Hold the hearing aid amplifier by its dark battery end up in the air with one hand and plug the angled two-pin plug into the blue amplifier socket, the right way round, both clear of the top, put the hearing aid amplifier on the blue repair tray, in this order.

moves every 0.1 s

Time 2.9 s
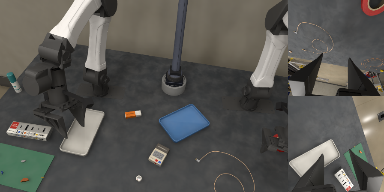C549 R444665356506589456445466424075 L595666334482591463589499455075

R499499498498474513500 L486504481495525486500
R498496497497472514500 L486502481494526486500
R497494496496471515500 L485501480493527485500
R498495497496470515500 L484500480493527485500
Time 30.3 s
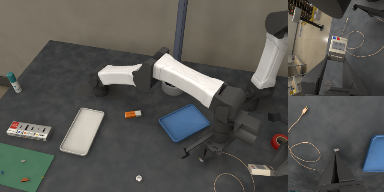C549 R546684344511599506452500588001 L586661321448564443527575560045

R482470493491530503500
R482468492490532501500
R483470493489533500500
R483474493489534500500
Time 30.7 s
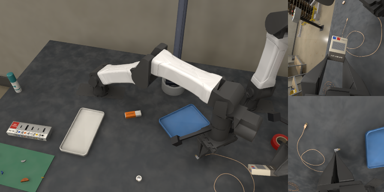C549 R542680344508600499475503597001 L586661321448564443527575560045

R487478490488534498500
R491481488487534496500
R493483487487533495500
R495482486486533493500
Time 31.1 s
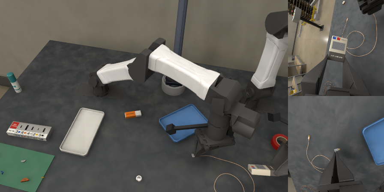C549 R540678343506599490501510600001 L586661321448564443527575560045

R497481485485533492500
R498481485485533491500
R499482485485533490500
R499483485485532489500
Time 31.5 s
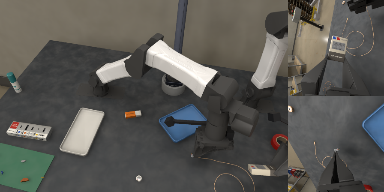C549 R539677342506598480527518595001 L586661321448564443527575560045

R499484485485532489500
R500484485485532488500 L500500499
R501483485485532487500 L496502498503500499500
R501483485485532486500 L492505496506500499500
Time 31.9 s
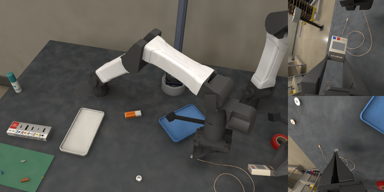C549 R538677340505595470551523583001 L585661321448564443527575560045

R501483484486532486500 L487508496509501498500
R502483484486532485500 L482510495512502498500
R502483483486532484500 L479511496513503497500
R502484484486531484500 L478511497513502496500
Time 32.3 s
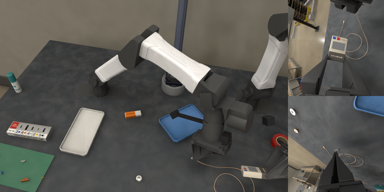C549 R538677338505592461572524565001 L580664320447569451532570564045

R502483484486531484500 L478512499513502495500
R503482483485531483500 L480512500513502495500
R503481483485530482500 L483511500512501495500
R502481483485530482500 L486509499510500496500
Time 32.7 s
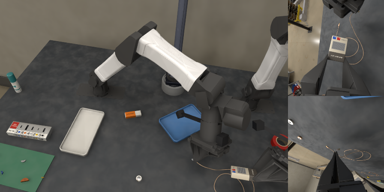C549 R539676337504588452587520544001 L573667320448575460537562569045

R502480482486530481500 L489507499509500496500
R503480481485530480500 L491506499
R503480480486529480500 L494503498506499497500
R503480481486529480500 L497502498
